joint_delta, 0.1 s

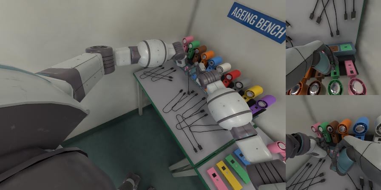R joints 51 17 -55 82 19 -43 87, 809 122 121, 18 68 -71, 97 -25 1, 0, tips 25 47 133, 30 62 135, 9 56 79. L joints 68 33 -73 70 44 -38 -134, 949 184 135, 98 -13 -14, 17 19 97, 0, tips 16 -51 151, 37 -59 153, 9 -56 78. Torso joints 555. Base. Camera 106 39 743, 48 31 -82, 54 -84 0

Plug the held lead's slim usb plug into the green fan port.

R500500500501500500500501t500510495i500491494m500500500 L500493493499448495514500t507483494i491512494m500500500 B500500500
